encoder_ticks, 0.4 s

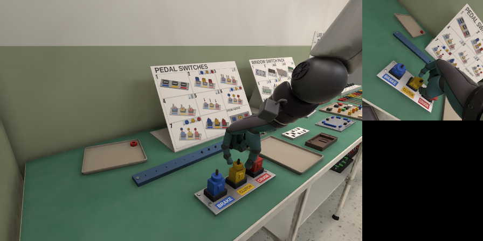R joints 80 48 35 132 0 -22 -45, 361 -217 70, 0 1 -100, 96 -28 0, 12, tips 7 28 124, 23 67 125, 6 45 70, -10 42 62, -21 41 56. Torso joints 764. Base. Camera 265 191 330, 50 -78 -36, -84 -54 0
2957,2597,2444,3546,2047,1799,1538,12,7,28,124,23,67,125,6,45,70,-10,42,62,-21,41,56,764,0,0,2048

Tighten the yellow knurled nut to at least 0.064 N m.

2957,2597,2445,3546,2047,1799,1538,0,8,44,123,24,51,122,6,45,70,-10,42,62,-21,41,56,764,0,0,2048
